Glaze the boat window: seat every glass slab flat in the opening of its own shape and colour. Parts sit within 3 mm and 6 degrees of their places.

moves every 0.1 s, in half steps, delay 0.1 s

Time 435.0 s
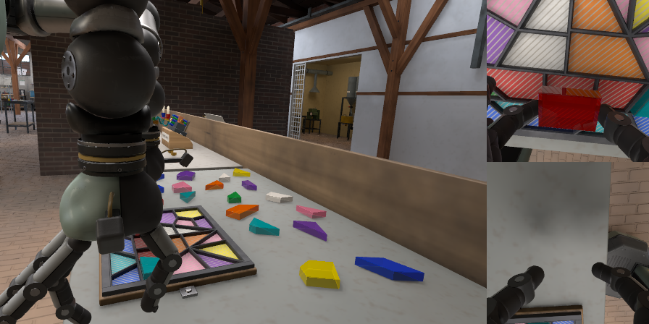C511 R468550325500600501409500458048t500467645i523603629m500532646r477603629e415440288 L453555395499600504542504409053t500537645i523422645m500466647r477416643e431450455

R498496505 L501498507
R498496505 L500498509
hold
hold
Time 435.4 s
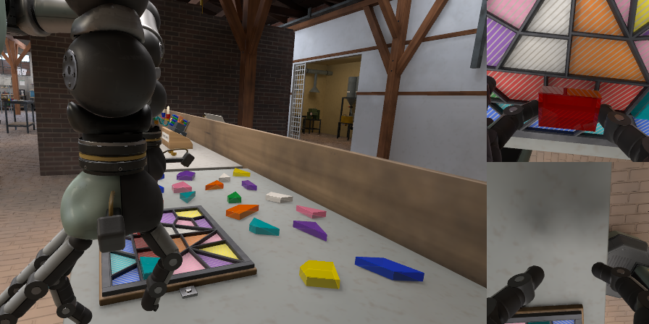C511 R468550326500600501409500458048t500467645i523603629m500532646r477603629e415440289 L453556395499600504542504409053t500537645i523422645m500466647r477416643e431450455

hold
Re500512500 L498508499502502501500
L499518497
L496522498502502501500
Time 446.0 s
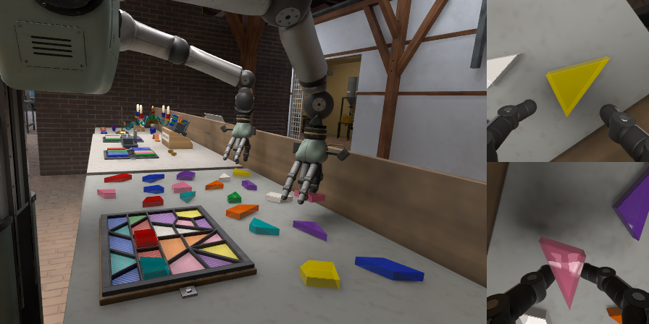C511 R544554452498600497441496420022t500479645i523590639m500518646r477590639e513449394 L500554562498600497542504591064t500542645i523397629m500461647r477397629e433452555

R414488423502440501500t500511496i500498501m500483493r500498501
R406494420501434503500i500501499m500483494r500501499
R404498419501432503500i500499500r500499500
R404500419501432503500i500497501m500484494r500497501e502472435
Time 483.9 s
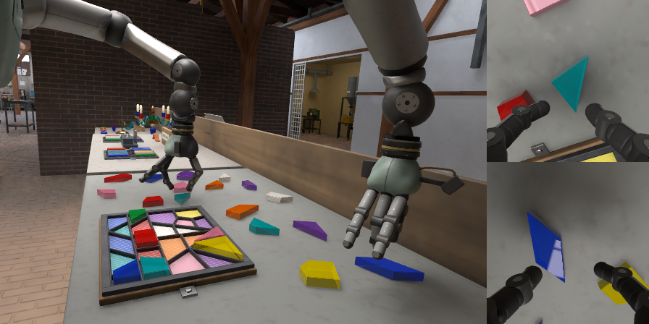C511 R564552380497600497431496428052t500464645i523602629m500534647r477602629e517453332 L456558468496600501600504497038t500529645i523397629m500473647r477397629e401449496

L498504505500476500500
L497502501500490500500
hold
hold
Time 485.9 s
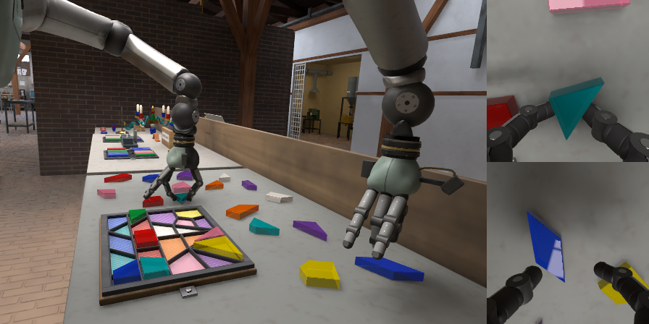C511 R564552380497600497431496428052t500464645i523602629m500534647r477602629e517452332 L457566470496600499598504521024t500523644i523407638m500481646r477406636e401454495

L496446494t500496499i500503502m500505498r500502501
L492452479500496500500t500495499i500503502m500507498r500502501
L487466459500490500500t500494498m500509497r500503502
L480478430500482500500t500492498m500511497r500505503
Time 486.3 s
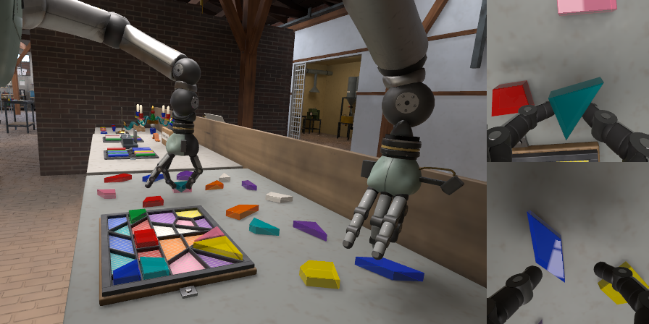C511 R564552380497600497431496428052t500464645i523602629m500534647r477602629e517452332 L456556468497600499597504522025t500523645i523413641m500480646r477411640e399449496

L471484407500476500500t500491497m500513496
L466492389498472499500t500490497m500514495
L464498382498470499500i500501500m500515495r500502501e546514479
L463502379498470499500t500489497r500502501
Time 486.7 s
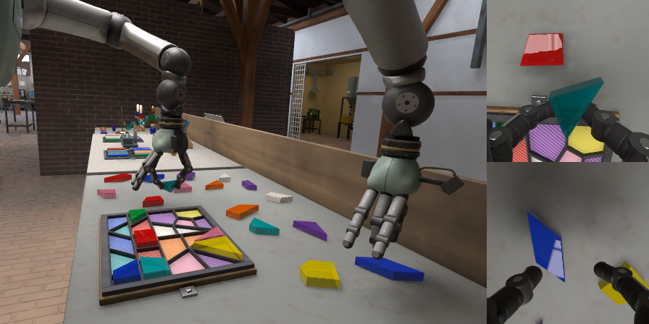C511 R564552380497600497431496428052t500464645i523602629m500534647r477602629e517452332 L451553449498600499592503538024t500522645i523414642m500481646r477415642e403450495

L464506382498470499500i500501501m500516495r500502501
L464510382498470499500i500503502r500502501e575522452
L466510387498470499500e586504439
L468510403500474500500i500499499m500516494r500502501e577510440
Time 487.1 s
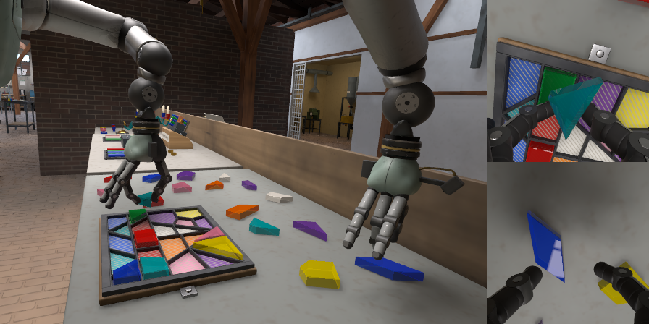C511 R564552380497600497431496428052t500464645i523602629m500534647r477602629e517453332 L443554423500600497581502558023t500522645i523415642m500481646r477417643e417454487

L474508421500478500500i500498499e558522447
L483504449497486501500i500499499e531516468
L491500476498492499500
Lt500493498i500501500m500511496r500501500
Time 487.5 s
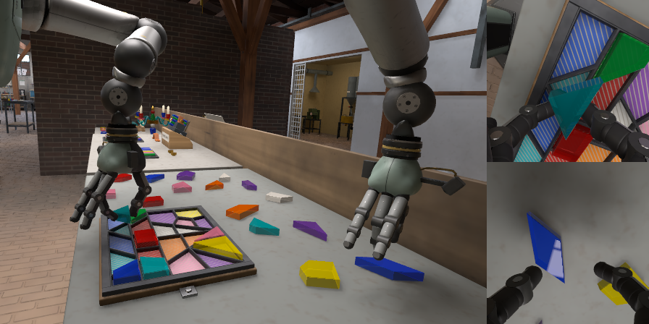C511 R564552380497600497431496428052t500464645i523602629m500534647r477602629e517453332 L438556406500600497571502570023t500522645i523415642m500481646r477419644e431457475

L496500500t500496499i500501500m500507498
Lr500499499
hold
Lr500497499
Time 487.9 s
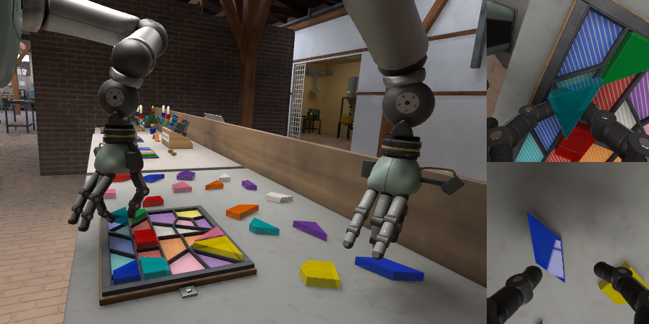C511 R564552380497600497431496428052t500464645i523602629m500534647r477602629e517453332 L438556405501600497570502571024t500523645i523418643m500481647r477419644e432457474

hold
Li500499499r500498499
L497498503
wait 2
L496500498
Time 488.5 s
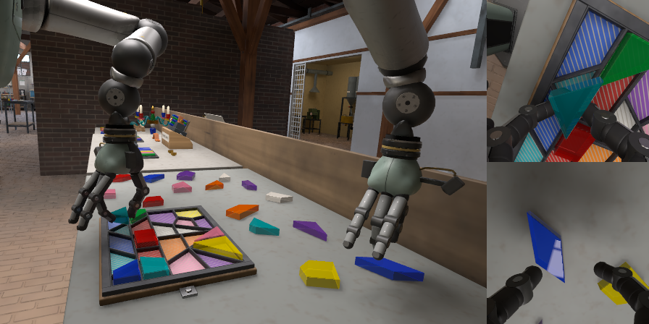C511 R564552380497600497431496428052t500464645i523602629m500534647r477602629e517453332 L438556405501600497570502571024t500523645i523417642m500481647r477416643e431457475

hold
L499504497502500501500
L503512497503500503500
L503518499503500503500
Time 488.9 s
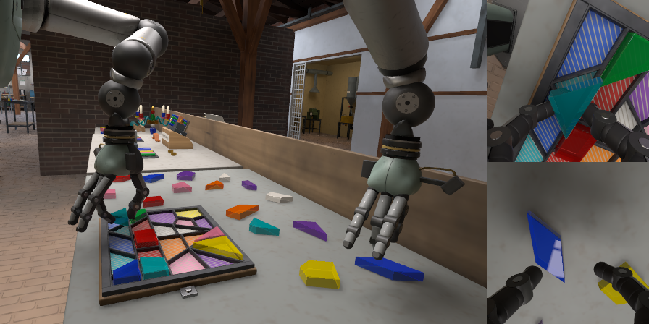C511 R564552380497600497431496428052t500464645i523602629m500534647r477602629e517453332 L438557405500600497570502571024t500523645i523417642m500481647r477416642e432458474

L500520500
L500518500
L498514499
L498510499500500500500t500498499m500504499
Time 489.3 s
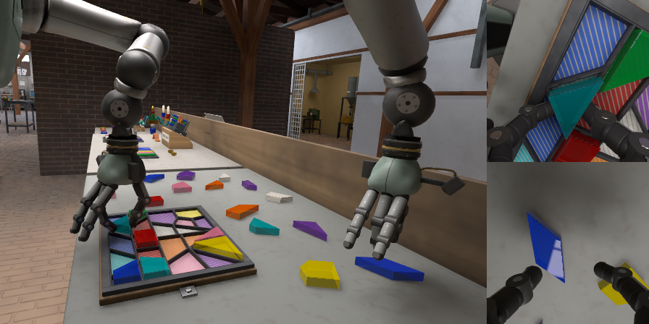C511 R564552380497600497431496428052t500464645i523602629m500534647r477602629e517453332 L439562405499600498570502571024t500523645i523417642m500481647r477416642e433461473

Lt500499500m500500501
L499506502t500500499m500499501
Lt500500499m500498501
Lt500501500m500497501
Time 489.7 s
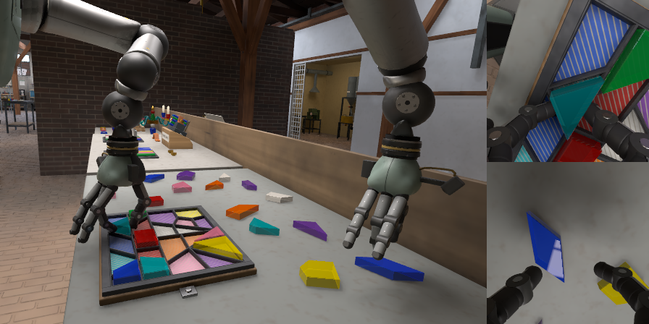C511 R564552380497600497431496428052t500464645i523602629m500534647r477602629e517453332 L439562404498600498570503571026t500524645i523417642m500481646r477416642e433462473

Lm500497501
Lt500504500i500499499m500492501r500499499
Lt500506500i500490494m500489502r500490494
Lt500505500i500488493m500487502r500487491
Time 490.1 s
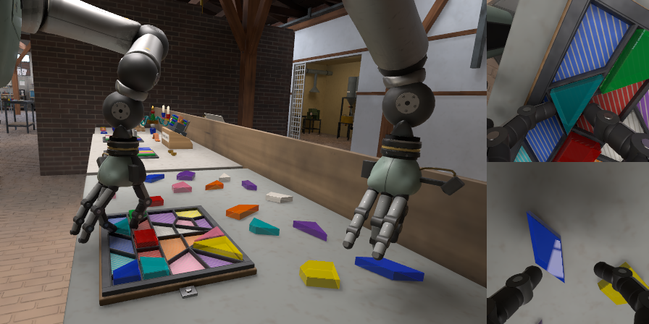C511 R564552380497600497431496428052t500464645i523602629m500534647r477602629e517453332 L439562405498600498570503571029t500526645i523416642m500480645r477416642e432462473

L496504498t500502500i500489493m500486503r500486490
L496500498t500501500i500491493m500485503r500490492
L496490498t500504500i500492494m500487502r500493495
L495478498t500506500m500486501r500496497
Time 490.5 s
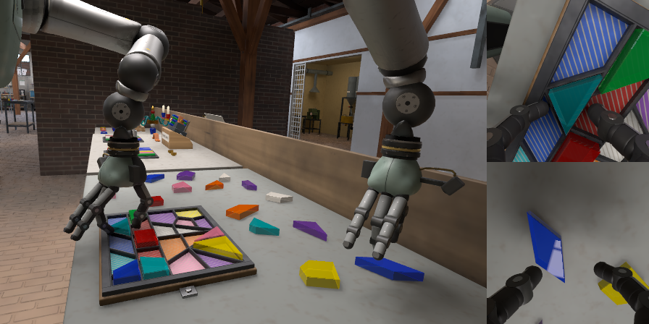C511 R564552380497600497431496428052t500464645i523602629m500534647r477602629e517453332 L439562405498600498570502571040t500530645i523403633m500472646r477401632e433462473

L496466500i500496497m500490501e502472501
L494462508500496500500m500500499e499452506
L488470527500486500500m500504500r500498498e484448521
L477480553500474500500e455464548
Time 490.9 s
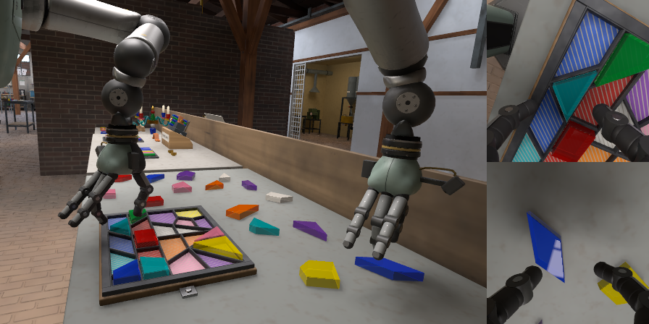C511 R564552380497600497431496428052t500464645i523602629m500534647r477602629e517453332 L438556406499600498568502573055t500535645i523397629m500462647r477400632e433455473

L465486585500460500500t500501500m500503500
L456490612500450500500e373496595
L448494628501442498500
L447498632501440498500
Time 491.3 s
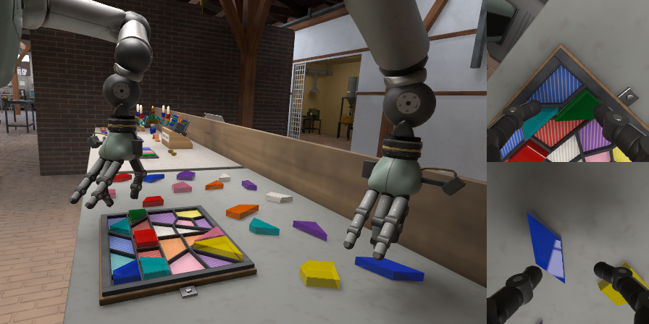C511 R564552380497600497431496428052t500464645i523602629m500534647r477602629e517453332 L431553426499600498541502591052t500535645i523397629m500465647r477399631e415450488

L447498632500438500500
L448500630500438500500
L449500631502438501500e333496512
L449500633502438501500e347498494
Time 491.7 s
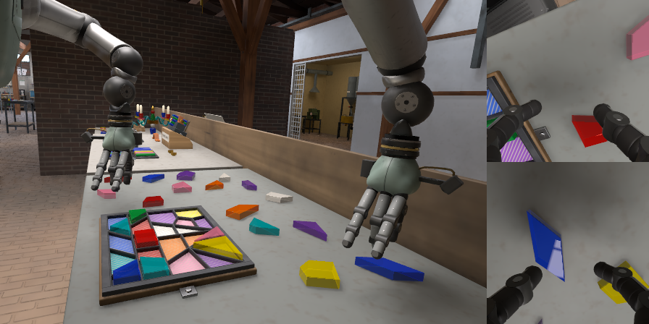C511 R563552380497600497431496428052t500464645i523602629m500534647r477602629e517453332 L419553455501600498495502600052t500536645i523397629m500466647r477399631e375450502

L449500631500438500500e366502483
L448504630500438500500
L449508631500438500500
L449512631500440500500
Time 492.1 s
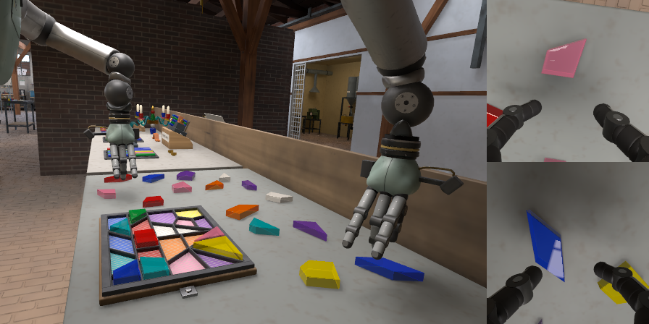C511 R563552380497600497431496428052t500464645i523602629m500534647r477602629e517452332 L408554484502600498450503586052t500536645i523397629m500466647r477399631e343450498

L451516627500440500500
L452520621500442500500
L460516602501452498500
L468512578500464500500
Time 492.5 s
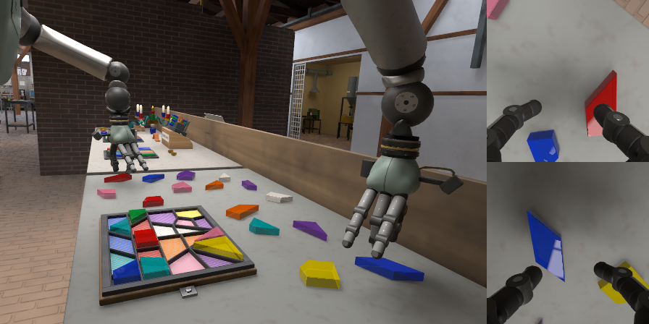C511 R563552380497600497431496428052t500464645i523602629m500534647r477602629e517452332 L398558512503600497418504557052t500536645i523397629m500466647r477399631e333451494

L483504545500478500500
L493500516502490501500
hold
hold
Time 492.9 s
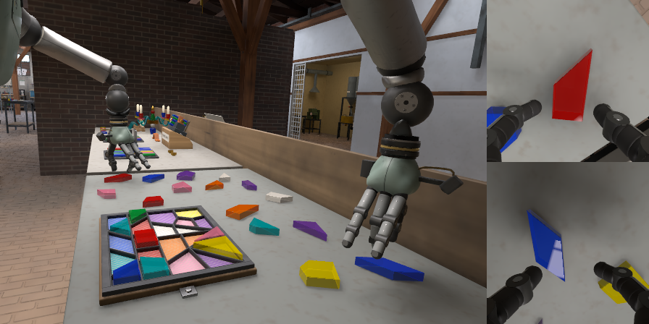C511 R563552380497600497431496428052t500464645i523602629m500534647r477602629e517452332 L394560521503600498410504544052t500536645i523397629m500466647r477399631e332452494

hold
hold
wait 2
L502496496
hold
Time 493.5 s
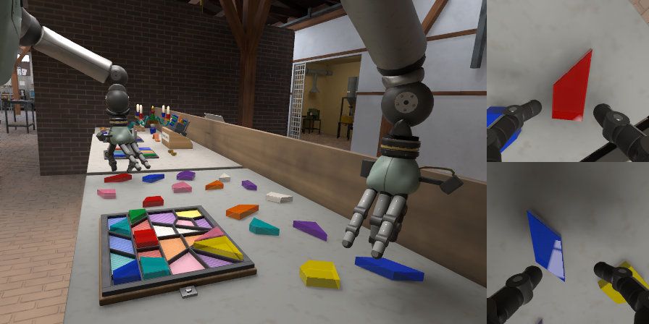C511 R563552380497600497431496428052t500464645i523602629m500534647r477602629e517452332 L394560521503600498410504544052t500536645i523397629m500466647r477399631e332452494

hold
L500498496
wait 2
L498506495
L495516491
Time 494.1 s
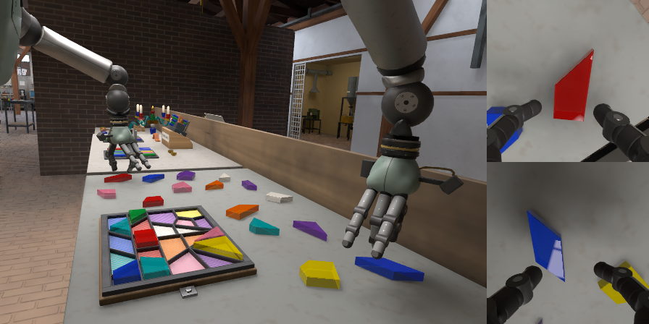C511 R563552380497600497431496428052t500464645i523602629m500534647r477602629e517452332 L395559521503600498410504544052t500536645i523397629m500466647r477399631e333452494

L496522494501498498500
L497524497t500499500m500501500r500498498
L497520497t500495500m500505500
L499512497t500492500m500508500
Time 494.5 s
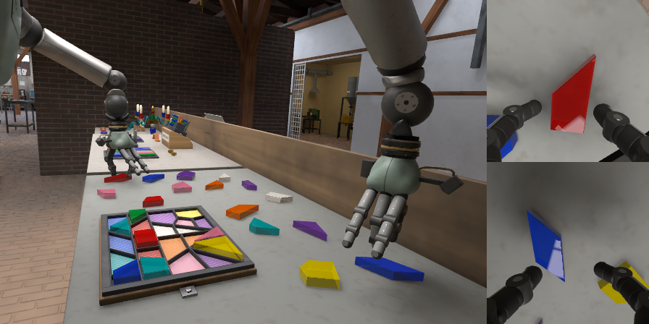C511 R563552380497600497431496428052t500464645i523602629m500534647r477602629e517452332 L394564520504600498410504543052t500536645i523397629m500466647r477399631e333452494

L499504497t500489500m500511500
Lt500497499m500504499
Lt500494499i500502501m500509498r500499499
Lt500491498i500505504m500514496r500502502
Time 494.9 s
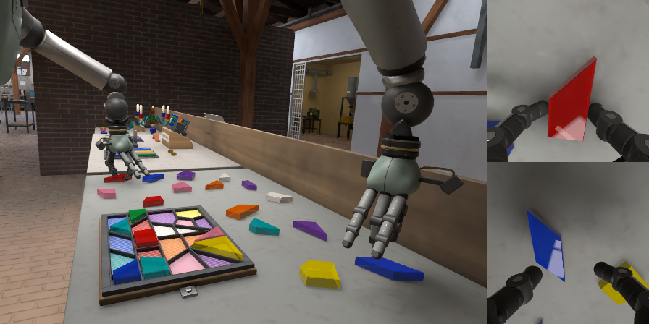C511 R563552380497600497431496428052t500464645i523602629m500534647r477602629e517452332 L394566520504600498410504543036t500528645i523397629m500474647r477400632e334453495

Lt500489497i500508506m500516495r500506504
Li500507505r500507505
Lt500488497i500504503m500516496r500507505
L499486497i500502501m500516495r500507504
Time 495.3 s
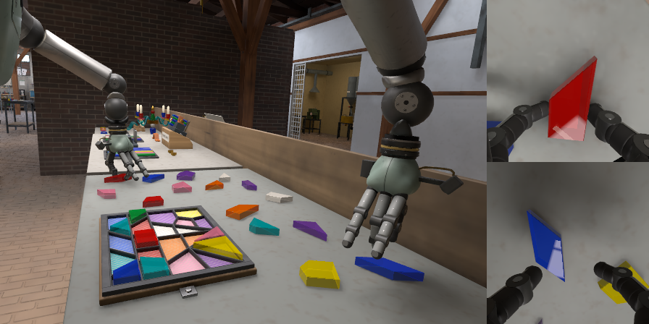C511 R563552380497600497431496428052t500464645i523602629m500534647r477602629e517452332 L394566520504600498410504543033t500527645i523409638m500476646r477406636e334453495

L499472497r500507504
L500454496i500499499r500507504
L501442494500502500500t500489497r500507504
L509446480499510502500r500507504
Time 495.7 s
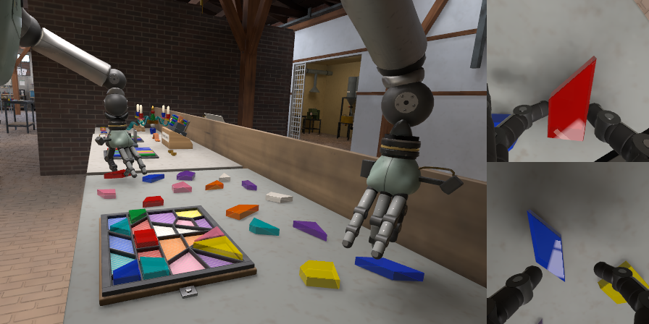C511 R563552380497600497431496428052t500464645i523602629m500534647r477602629e517452332 L394561520504600498410504543033t500526645i523415642m500476646r477414641e331452494

L517462462501522503500
L533474434501540503500r500505502
L546482404500554504500
L555488384498566505500
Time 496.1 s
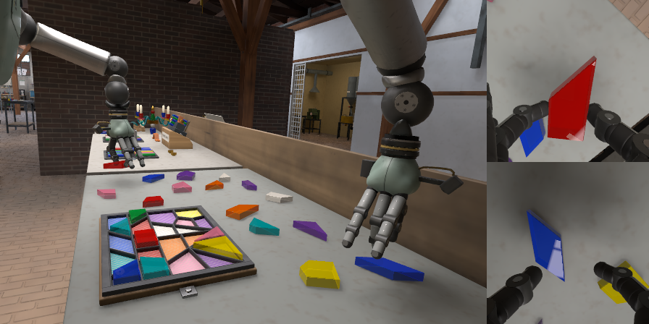C511 R563552380497600497431496428052t500464645i523602629m500534647r477602629e517452332 L398552512503600498419503558033t500526645i523415643m500476646r477420644e331451493

L560494378497572507500e580494531
L561496376496572505500e599492533
L561498376494574504500e612494527
L560498373493574506500e630498522
